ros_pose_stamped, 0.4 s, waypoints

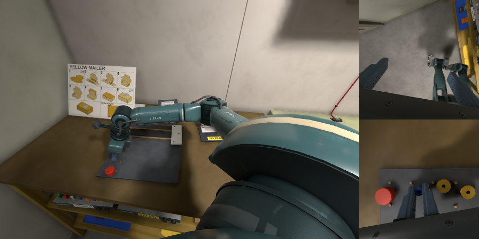R 536 -166 29, 25 28 -93, 75 -66 0, 13. L 402 421 359, 0 0 -100, 0 -100 0, 110. Base. Head -48 37. Camera 87 -65 500, 53 -59 -60, -74 -67 0
right_pose: {position: {x: 0.5363, y: -0.1657, z: 0.0293}, orientation: {x: -0.896, y: -0.402, z: -0.172, w: 0.078}}
right_gripper: {position: 0.0132}
left_pose: {position: {x: 0.4024, y: 0.4205, z: 0.3586}, orientation: {x: 1.000, y: 0.000, z: 0.000, w: 0.000}}
left_gripper: {position: 0.1100}
base: {forward: 0.0000, left: 0.0000, turn_left: 0.000}
head: {pan: -0.838, tilt: 0.645}

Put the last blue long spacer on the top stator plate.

right_pose: {position: {x: 0.5230, y: -0.1949, z: 0.0736}, orientation: {x: -0.896, y: -0.402, z: -0.172, w: 0.078}}
right_gripper: {position: 0.0068}
base: {forward: 0.0000, left: 0.0001, turn_left: 0.000}
